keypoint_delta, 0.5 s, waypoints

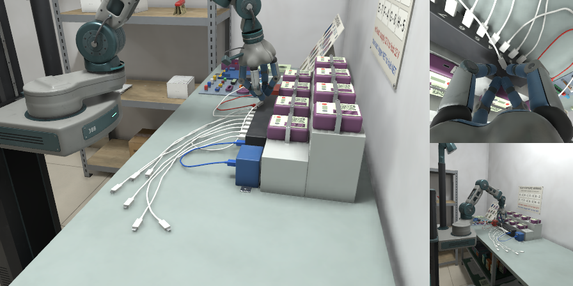R 145 354 1096, 23 97 10, 34 -17 93, 18, tips 0 -26 158, 26 0 157, 0 11 157, -11 0 157. Base. Camera 1276, 0 44 90, 100 1 0

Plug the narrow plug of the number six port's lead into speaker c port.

R483483476531487552502480546t500500500i500500500m500497498r503500499
